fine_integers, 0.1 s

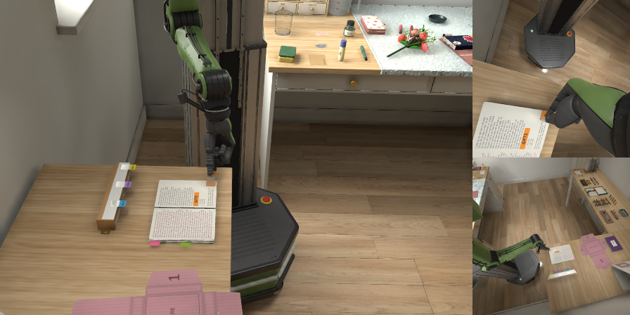R 375 -201 40, 65 -39 -66, -43 52 -73, 0, tips 15 43 124, 16 53 125, 6 45 63, -10 43 56. Base. Camera 1324 -504 827, -75 29 -60, 34 94 3
37547,-20121,4006,-9751,22888,-9160,0,1506,4257,12399,1646,5335,12493,649,4524,6254,-1009,4279,5555,0,0,0

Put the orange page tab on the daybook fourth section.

37684,-20273,3997,-9843,22828,-9123,0,1506,4457,12299,1646,5136,12393,644,4464,6303,-1005,4200,5606,-6,0,3
